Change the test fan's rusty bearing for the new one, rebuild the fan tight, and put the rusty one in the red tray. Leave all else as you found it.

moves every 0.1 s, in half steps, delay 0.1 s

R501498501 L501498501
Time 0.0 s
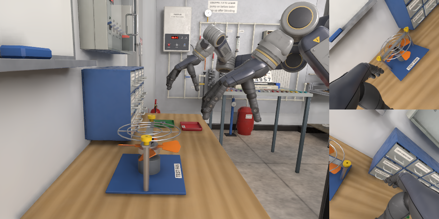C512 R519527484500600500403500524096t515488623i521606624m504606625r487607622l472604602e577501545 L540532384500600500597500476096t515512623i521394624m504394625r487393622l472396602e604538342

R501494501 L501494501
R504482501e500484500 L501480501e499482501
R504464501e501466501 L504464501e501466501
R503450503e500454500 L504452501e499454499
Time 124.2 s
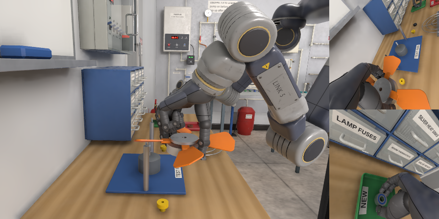C512 R499586567500600500410500544026t515526624i524567626m506567625r490540565l479539559e567533495 L510542359500600500570500429063t515493624i524416625m506415625r490457556l478458551e572541369

Rt503524492r500500497l501500497
Ri498487496m499489496r500500497 Lt503470496
Rl501501498
Rr500500497l500500498
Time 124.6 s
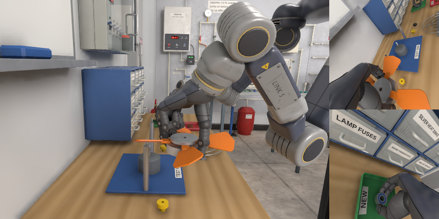C512 R499586567499600500410500544024t515528624i523567625m506566624r491540561l479539556e567533495 L510542359500600500570500429063t516493625i524416625m506415625r490457556l478458551e572541369

hold
Rm500490497r499500497l500500498
R501496499
R501476496501498499500
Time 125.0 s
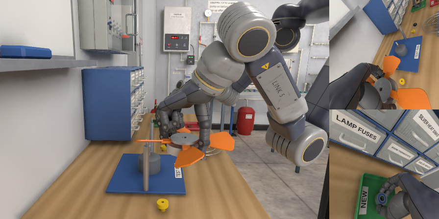C512 R499586567500600499410500544024t515528624i523567625m506566625r490540558l479540553e567533495 L510542359500600500570500429063t516493625i524416625m506415625r490457556l478458551e572541369

R501450487501494499500t502520494i499489497m500492497r500501498l500501498
R506440453500482500500t501516496i499491498m500494498
R509446412499468501500
R509456388500464500500t501518495i499490498m500493498r500502499l500501499 Lt500470496
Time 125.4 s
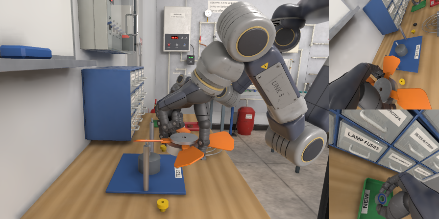C512 R499576557500600500405500531024t515528624i524567625m506566625r490541556l478541551e568536489 L510542359500600500570500429063t517493625i524416625m506415625r490457556l478458551e572541369

R509462379500464500500t502521494i499489497m500492497e525526447
R509464377500464500500t502523492i499487496m500490496e527524451
R509466377499462499500t503524492i498487496e528522458
R511466375497462500500e527518465
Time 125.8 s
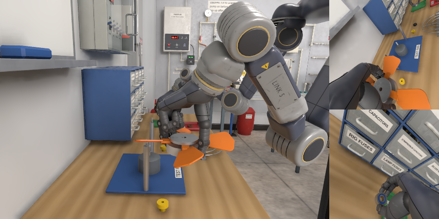C512 R501568531500600501400500505024t514528624i524567625m506566625r490543556l478542551e575542478 L510542359500600500570500429063t516493625i524416625m506415625r490457556l478458551e572541369

R509466377497464500500
R509466377499464499500
R509466377499464499500
R511466378497464500500
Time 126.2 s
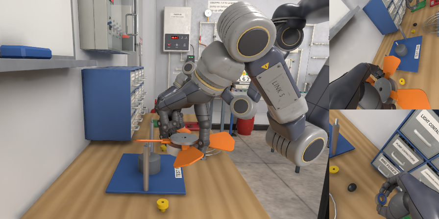C512 R503561505500600501402500478024t514528624i524567625m506566625r490543556l478542551e581545472 L510542359500600500570500429063t516493625i524416625m506415625r490457556l478458551e572541369

R511466378497462500500
R509466377499462499500
R506468377499464499500
R501468377500462500500t503520494i499489497m500492497
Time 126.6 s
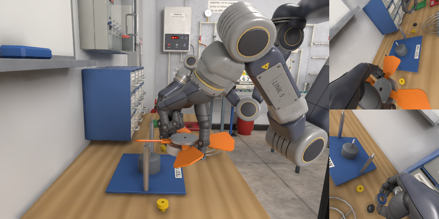C512 R504554478500600500412500452024t514528624i524567625m506566625r490543556l478542551e583546468 L510542359500600500570500429063t516493625i524416625m506415625r490457556l478458551e572541369

R495472377500462500500t503518494i499490497m500493497e481488474
R485478379497464500500t503516495i499491497e472484468
R475484380497464500500
R464488384500464500500m499494498
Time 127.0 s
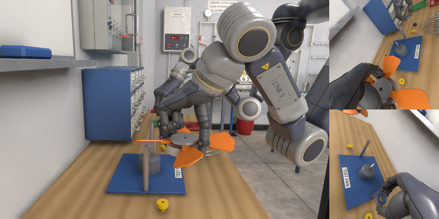C512 R501549451500600500429500430024t515527624i524567625m506566625r490543556l478542551e578543462 L510542359500600500570500429063t516493625i524416625m506415625r490457556l478458551e572541369

R456494387500464500500t502518495i498490498m499493498
R452506391499464501500t502521493i498489497m500492497
R453518401499464501500t502523493i498487497m500491497
R468534432499478501500t502524492i498486496m500490496
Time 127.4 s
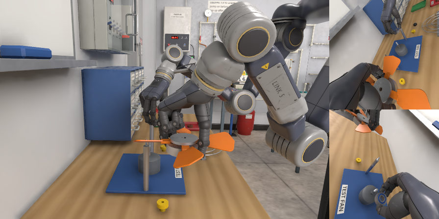C512 R491550427501600501451501413024t515528624i524568625m506566625r490543556l478542551e568535457 L510542358500600500570500429063t516493625i524416625m506415625r490457556l478458551e572541369

R485542466
R497530492
R501508501499500501500t502520494i499488497m500492497
Rt501516495i499490497m500494498
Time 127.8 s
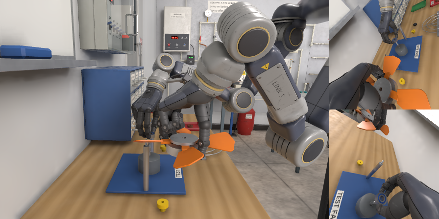C512 R489556422500600500454500411024t515528624i524567625m506566625r490543556l478542551e568535456 L510542359500600500570500429063t516493625i524416625m506415625r490457556l478458551e572541369

hold
hold
hold
R502498504
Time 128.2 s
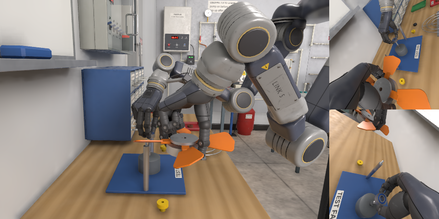C512 R489556423500600500454500411024t514528624i524567625m506566625r490543556l478542551e568535456 L510542358500600500570500429063t516493625i524416625m506415625r490457556l478458551e572541369

hold
hold
hold
R501504501t503524492i498487496m499490496
R500510503t504526491i498486496m499489496
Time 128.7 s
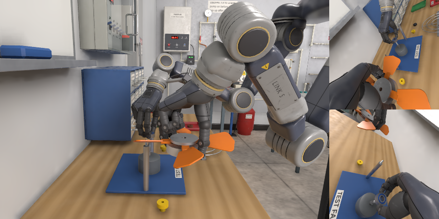C512 R488557423500600500454500411024t514528624i524567625m506566625r490543556l478542551e568535456 L510542358500600500570500429063t516493625i524416625m506415625r490457556l478458551e572541369

R500514503t504527491i498485496m499488496
R501518501
R501520501
R503520500
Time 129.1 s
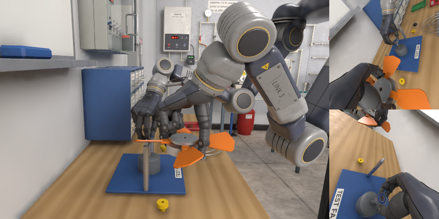C512 R488561423500600500454500411023t515528624i524567625m505565625r490543556l478542551e569535457 L510542358500600500570500429063t516493625i524416625m506415625r490457556l478458551e572541369

R501520501
R501518501i497484495
R501514501
R503510500499508501500
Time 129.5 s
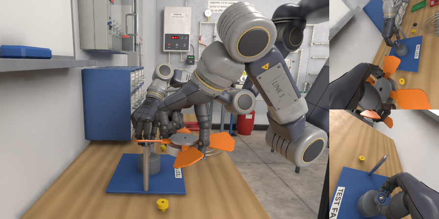C512 R488565423500600500454500411023t515529624i524567626m505565625r490543556l478542551e570536457 L510542358500600500570500429063t516493625i524416625m506415625r490457556l478458551e572541369

R504508501500550500500 Lt500470496m501515497
R506508503501594499500t504530489i497482494m501488495e563532480
R504510501500610500500t504533486i497480493m500486494e566526468
R503510503500610500500t506536484i497478492m500484493e551514466
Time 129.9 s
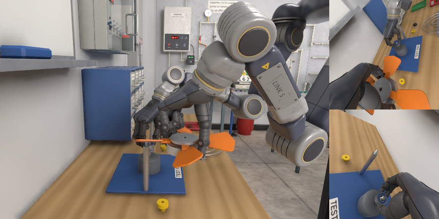C512 R488566423500600500414500449022t513529624i524566625m506565625r490543556l478542551e580541453 L510542359500600500570500429063t515493624i524416625m507415625r490457556l478458551e572541369

R503512503500610500500
R503512503500610500500t510536484
R503514503501614499500
R503516503501618499500
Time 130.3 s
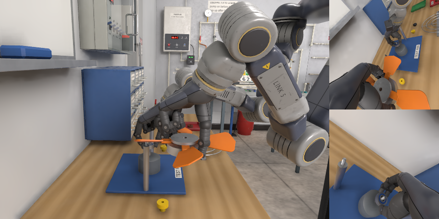C512 R489567423500600499404501528020t509530623i526565625m506565625r490543556l478542551e583539445 L510542358500600500570500429063t515493624i524416625m507415625r490457556l478458551e572541369

R503512503503590500500t514535484
R503508503503542500500
Rt515534486i495481493m500486494
hold
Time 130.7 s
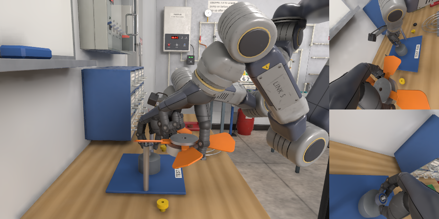C512 R489567423500600500422500563020t510529623i526565625m506564625r490543556l478542551e580534439 L510542358500600500570500429063t515493624i524416625m507415625r490457556l478458551e572541369

R502508504500502500500t514532487i495482493m499487494 Lt502470496
R502506504t507516496i497491498m499494498
R502500504501498499500t499500500i501500500m500501500
R502500504t498499500i501501500m501502501
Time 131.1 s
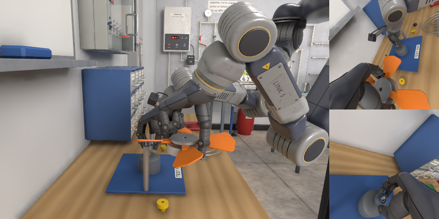C512 R489567423500600500422500562023t511528624i526566625m506564625r490543556l478542551e580535439 L510542358500600500570500429063t515493624i524416625m507415625r490457556l478458551e572541369

R503500503t499498499i501502500m501503500
Rt500498499i500504500m500504500
Rt502494500i499506500m500506500r500499502l500499502 Lt503470496
R501484501496502499500t503495500i498504500m500504500r500499503l500499503
